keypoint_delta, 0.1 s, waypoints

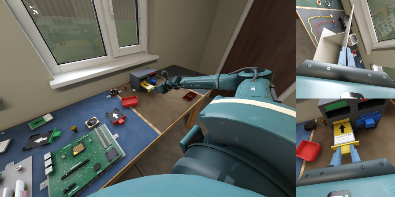R 44 400 622, -58 58 58, 71 0 70, 27. L -550 25 -289, -68 65 35, -2 -50 87, 2. Base. Head -42 38. Camera 462, 0 62 79, 100 0 0

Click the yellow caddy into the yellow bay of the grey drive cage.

R489501512518500518481500482 L500499500500501496500497504 B500499500 E502500
